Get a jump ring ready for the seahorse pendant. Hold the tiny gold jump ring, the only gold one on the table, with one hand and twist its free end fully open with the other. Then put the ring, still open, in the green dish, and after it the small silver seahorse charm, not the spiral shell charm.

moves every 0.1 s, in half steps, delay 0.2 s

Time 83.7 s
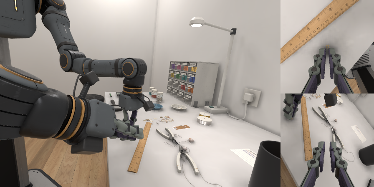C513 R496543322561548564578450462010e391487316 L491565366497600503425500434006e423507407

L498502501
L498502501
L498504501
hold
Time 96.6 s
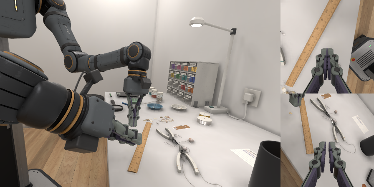C513 R496544318561555556579455458006e388492318 L494552360498598481407491465000e426507411

L492512508509468507500
L492512508509464507500
L492512508510460507500
L491512510511458505500
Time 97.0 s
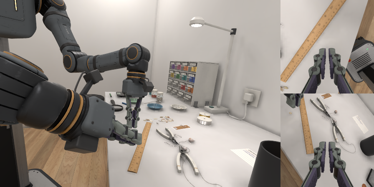C513 R496544318561555556579455458006e388492318 L493554361497599485413491452006e425507411

L492510508512458503500
L493510509512460503500
L493510509512462503500
L494512507510464503500
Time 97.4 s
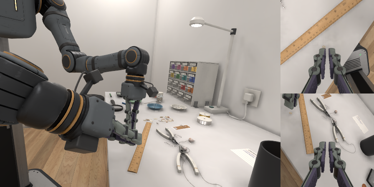C513 R496544318561555556579455458006e388492318 L493556362497599490427491433006e424507409

L495510505508468502500
L495510505508470502500
L495508505508474500500
L495508503506478500500
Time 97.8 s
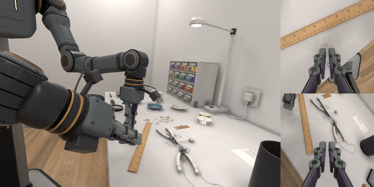C513 R496544318561555556579455458006e388492318 L492559364496600496446495416006e424507408

L498510501504482499500
L497512503504486499500
L498514501502490501500
L498516501
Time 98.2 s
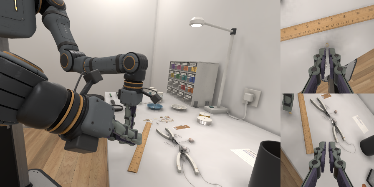C513 R496544318561555556579455458006e388492318 L491561364496600500461499408006e424507407

L498512501
hold
L498500501
hold
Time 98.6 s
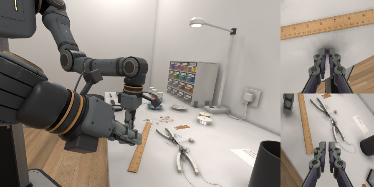C513 R496544318561555556579455458006e388492318 L491564364496600501465500406006e424506407

hold
L498500499
L498502499
L498502499
L498502501
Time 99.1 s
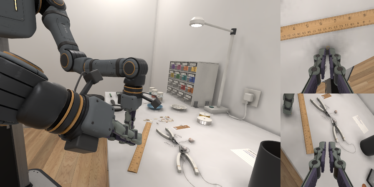C513 R496544318561555556579455458006e388492318 L491565364496600501465500406006e424506407

hold
L498500501
hold
L496500499
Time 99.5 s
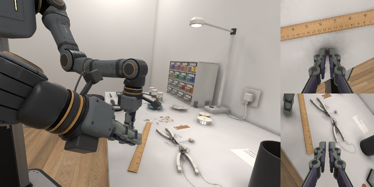C513 R496544318561555556579455458006e388492318 L491565364496600501465500406006e424506407

hold
hold
hold
hold
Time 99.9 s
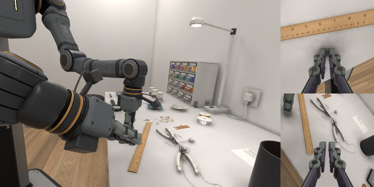C513 R496544318561555556579455458006e388492318 L491566364496600501465500406006e424506407

hold
L498500499
hold
hold
hold
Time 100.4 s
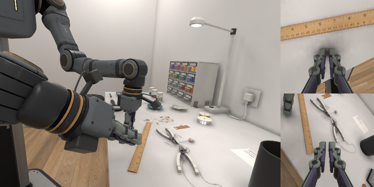C513 R496544318561555556579455458006e388492318 L491566364496600501465500406006e424506407

L498494499
L498490499
hold
L498494501
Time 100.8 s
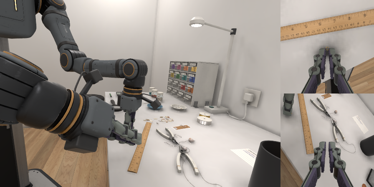C513 R496544318561555556579455458006e388492318 L491566364496600501465500406006e424506407

L499498504
L498498506
L499500504
L499502502
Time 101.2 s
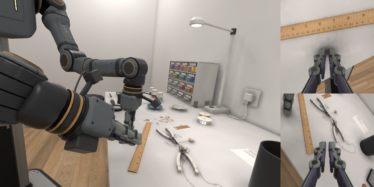C513 R496544318561555556579455458006e388492318 L491565364496600501465500406006e424506407

L499502502
L498502501
hold
hold
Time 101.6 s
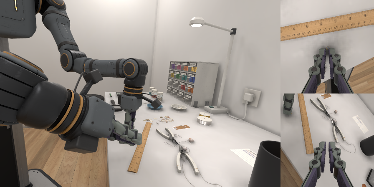C513 R496544318561555556579455458006e388492318 L491565365496600501465500406006e424506407

hold
hold
hold
L498500499
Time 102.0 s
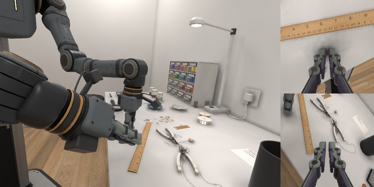C513 R496544318561555556579455458006e388492318 L491565365496600501465500406006e424507407

L497500497
hold
hold
hold
hold
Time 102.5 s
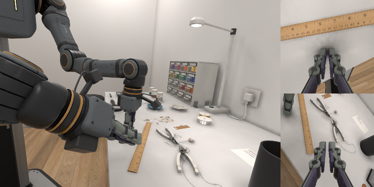C513 R496544319561555556579455458006e388492318 L491566364496600501465500406005e424506407

L498502501
hold
hold
hold
hold
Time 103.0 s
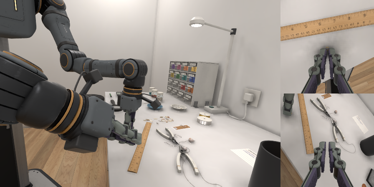C513 R496544318561555556579455458006e388492318 L491566364496600501465500406005e424506407

L499498502
L499496502
L499492502
L499490502502500501500
L499492502504500507500
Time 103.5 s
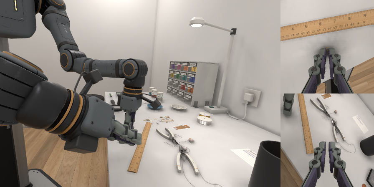C513 R496544318561555556579455458006e388492318 L491565364496600501465500406006e424506407

L500494500508500517500
L502496499508500525500
L502494499510500525500
L500494500505500518500
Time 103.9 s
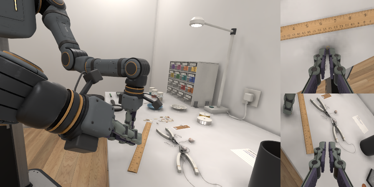C513 R496543318561555556579455458006e388492318 L491565364491600504465500406006e427504406

L498496501
hold
hold
hold
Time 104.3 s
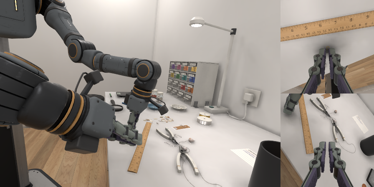C513 R496544318561555556579455458006e388492318 L492564364479597508465500406006e435496402

hold
hold
L496500501
L496502501
hold
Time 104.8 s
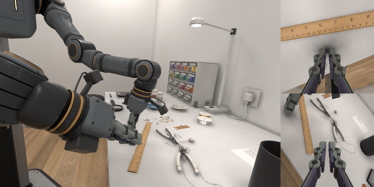C513 R496544318561555556579455458006e388492318 L492565364479597507465500406006e435496402

L496502499
L496502499
hold
hold
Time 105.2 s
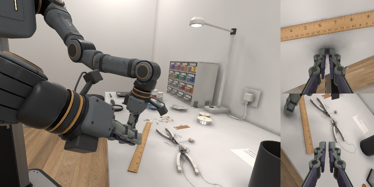C513 R496544318561555556579455458006e388492318 L492565364479598507465499406006e435496402

hold
L496496501
L496490501
hold
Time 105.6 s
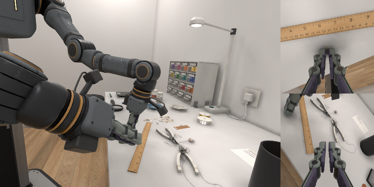C513 R496544318561555556579455458006e388492318 L492565364479598507465500406006e435496402

L498492501
R495496503 L497498503
L496498505
L496500505
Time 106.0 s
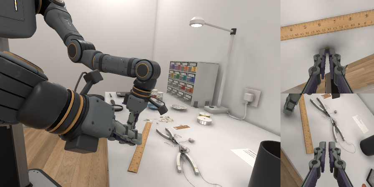C513 R496544318561555556579455458006e388492318 L492564364479597507465500406006e435496402

L497502503
L498502501
L498502501
L498502501
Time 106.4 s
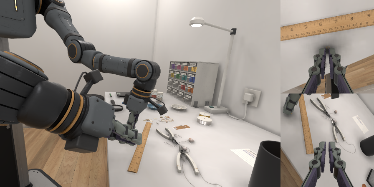C513 R496544319561555556579455458006e388492318 L492565364479597507465500406006e435496403

hold
L498502501
hold
hold
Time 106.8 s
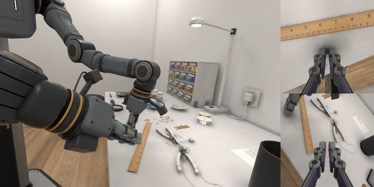C513 R496543319561555556579455458006e388492318 L492565364479597507465499406006e435496402

hold
L496502499
hold
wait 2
L498502501500500500494
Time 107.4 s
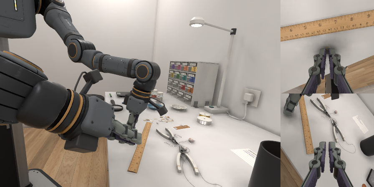C513 R496543319561555556579455458006e388492318 L492565364479597507465500406006e435496402

hold
hold
hold
L496500501
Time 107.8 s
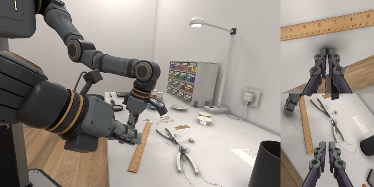C513 R496543319561555556579455458006e388492318 L492565364479597507465500406000e435496402

hold
hold
L496496501
L496494501
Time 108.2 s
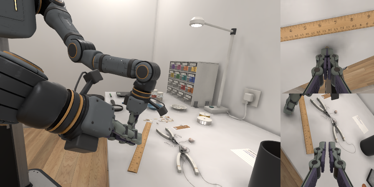C513 R496544319561555556579455458006e388492318 L492565364479597507465500406000e435496402

L496492501
L498490501
hold
L498494501
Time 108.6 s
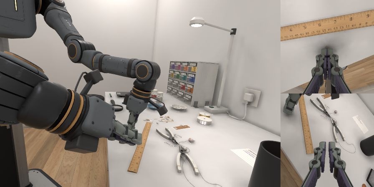C513 R496544319561555556579455458006e388492318 L491565364479597507465500406000e435496402

hold
hold
L498496501499506498512
L497496503497512497500
L495496503495520495500
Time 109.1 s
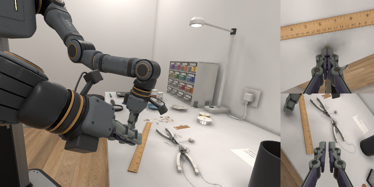C513 R496544319561555556579455458006e388492318 L492564364479597507465500406000e435496402

L497496503493524494500
L497496503492530492500
L496496505493534490500
L497498503493534490500
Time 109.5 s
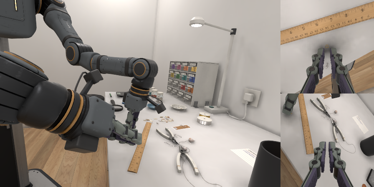C513 R496544319561555556579455458006e388492318 L491564364483598506453498412012e432499403

L497496503494532490500
L499498504494528492500
L497498503496526493500
L499498502496524493500
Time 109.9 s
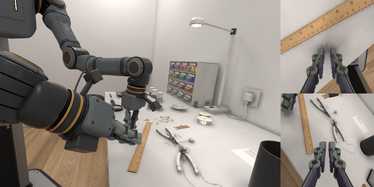C513 R496544319561555556579455458006e388492318 L491564365491599505435498424012e428503405

L498500501498520493500
L498500501498516493500
L498500501499514496500
L498500501499510498500
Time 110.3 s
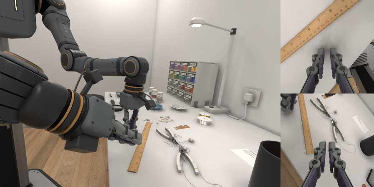C513 R496544319561555556579455458006e388492318 L491564365496600503425499434012e425506407

L500500500499508498500
hold
L498500501
hold
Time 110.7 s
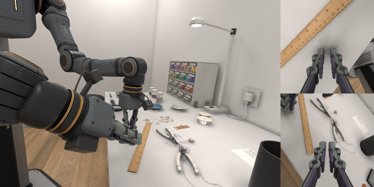C513 R496544319561555556579455458006e388492318 L492564365498600503421500439012e423507407

hold
hold
L499498502500508500500
L501500502500514500500
L504502501500512500500
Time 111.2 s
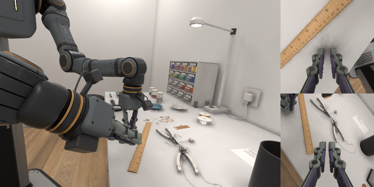C513 R496544319561555556579455458006e388492318 L491564365498600503420500440012e423507407

L502504501
L500504500
L498504501
hold
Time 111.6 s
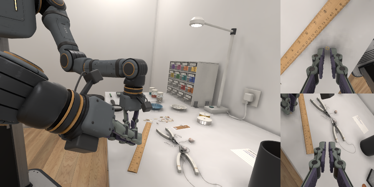C513 R496544319561555556579455458006e388492318 L492565365498600503417500445012e424507407

L498504501
hold
hold
L498504501500500500495
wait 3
